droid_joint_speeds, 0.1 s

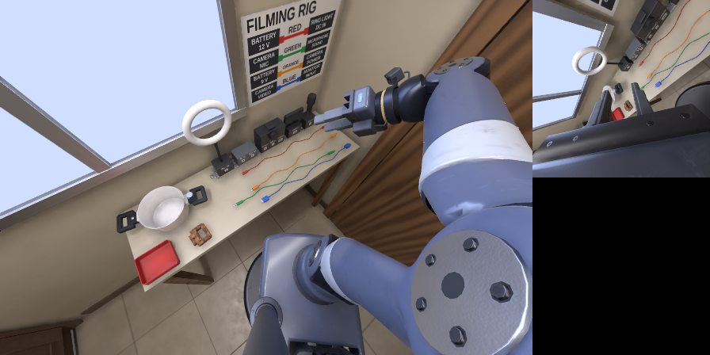R joints 25 -7 105 49 85 -36, 363 45 1214, 32 68 -66, 22 -73 -65, 36. Torso joints 525. Base. Camera 7 159 1535, 51 4 -86, 8 -100 0

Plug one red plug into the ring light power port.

[-0.34, 0.00, -0.07, -0.12, -0.20, -0.39, 0.68, 0.000, 0.000, 0.000, 0.00]
